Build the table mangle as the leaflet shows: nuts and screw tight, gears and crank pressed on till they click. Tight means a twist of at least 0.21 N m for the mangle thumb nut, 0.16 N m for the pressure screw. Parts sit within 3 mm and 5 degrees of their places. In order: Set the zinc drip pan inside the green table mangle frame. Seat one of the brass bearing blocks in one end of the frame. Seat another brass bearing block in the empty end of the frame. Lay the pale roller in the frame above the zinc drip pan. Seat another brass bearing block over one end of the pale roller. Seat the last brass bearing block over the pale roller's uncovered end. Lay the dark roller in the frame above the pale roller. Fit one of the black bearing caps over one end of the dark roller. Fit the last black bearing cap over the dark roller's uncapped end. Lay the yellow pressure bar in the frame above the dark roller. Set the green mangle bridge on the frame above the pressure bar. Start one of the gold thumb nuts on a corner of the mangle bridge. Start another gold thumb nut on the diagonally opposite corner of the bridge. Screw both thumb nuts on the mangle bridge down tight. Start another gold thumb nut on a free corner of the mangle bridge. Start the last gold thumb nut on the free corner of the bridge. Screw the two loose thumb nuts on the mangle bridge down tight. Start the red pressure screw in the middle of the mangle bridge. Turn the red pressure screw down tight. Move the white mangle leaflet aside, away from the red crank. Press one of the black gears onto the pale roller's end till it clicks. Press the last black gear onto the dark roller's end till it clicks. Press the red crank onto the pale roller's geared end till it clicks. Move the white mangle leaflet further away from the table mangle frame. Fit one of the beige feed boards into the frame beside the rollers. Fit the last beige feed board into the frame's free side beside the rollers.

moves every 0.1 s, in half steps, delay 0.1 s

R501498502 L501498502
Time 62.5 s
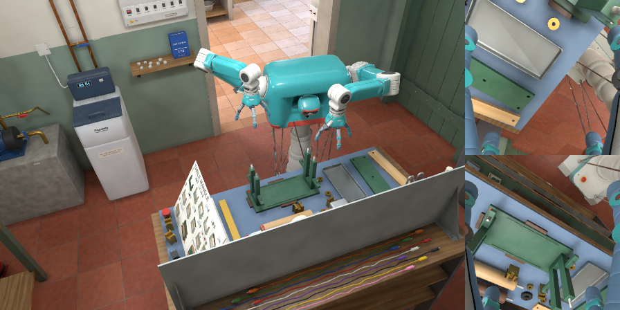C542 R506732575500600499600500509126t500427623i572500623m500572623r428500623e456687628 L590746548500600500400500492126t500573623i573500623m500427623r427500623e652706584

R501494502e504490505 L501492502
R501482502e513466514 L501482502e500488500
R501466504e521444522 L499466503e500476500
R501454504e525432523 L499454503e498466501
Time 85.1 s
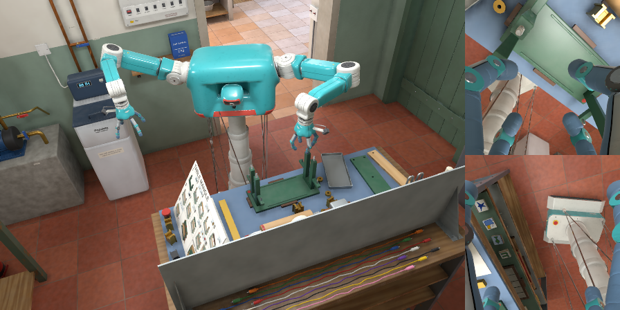C542 R364736574500600500567500574126t500427623i572500623m500572623r428500623e342678644 L558745535500600500530500405068t500541623i540500623m500460624r460500624e608693586

L543504515500414500500t500525500i528500499m500472499r472500499
L543504515500414500500
L541502513500418500500t500510500i511500499
L534502512500434500500t500504500
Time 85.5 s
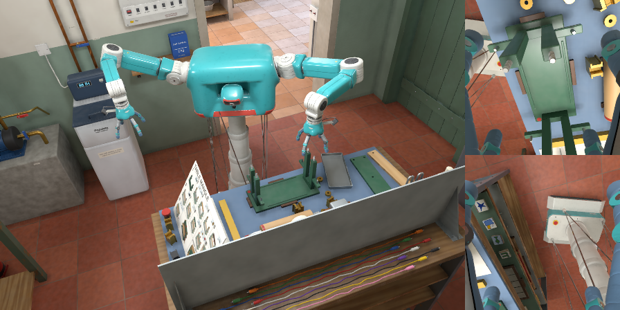C542 R364736574500600500567500574126t500427623i572500623m500572623r428500623e342678644 L567746538500600500581500442126t500569623i570500623m500430623r430500623e614692592

L524500509500454500500i501500500r499500500
L512498504500476500500
hold
hold
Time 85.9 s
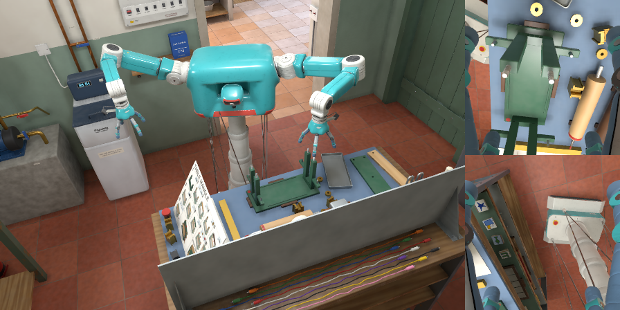C542 R364736574500600500567500574126t500427623i572500623m500572623r428500623e342678644 L571747539500600500595500468126t500572624i572500623m500428623r428500623e617692596

B500500501
B501500509
B502500525
R502498499 L501498502 B504500543
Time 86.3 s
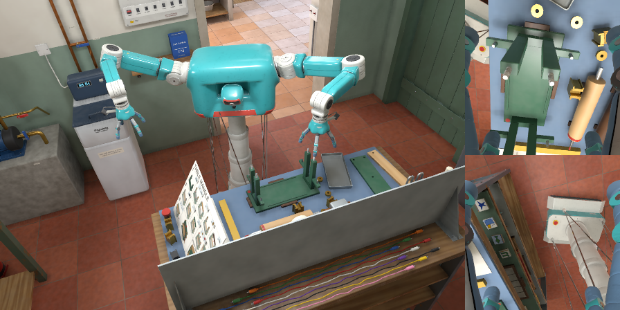C542 R365736572500600500566500575126t500427623i572500623m500572623r428500623e342678642 L573747541500600500595500469126t500572624i572500623m500428623r428500623e617692597

L503498503 B505502556
B505503563
R501498497 B505504564
L499498503500498500500 B506506557
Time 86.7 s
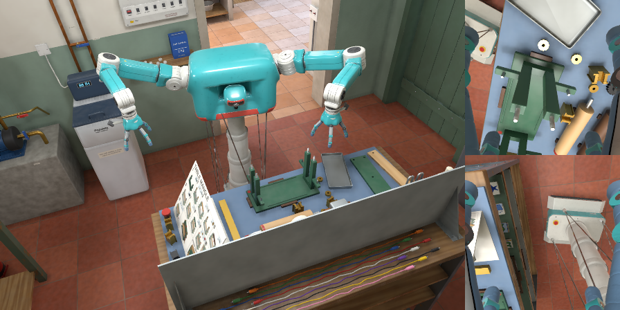C542 R379736551500600500552500585126t500427623i572500623m500572623r428500623e344678619 L589747555500600500599500485126t500572624i572500623m500428623r428500623e623692616

L500498500 B505508544
R500498500 B503509527
R497498503 B501510511
R494498506 L494496502500502500500
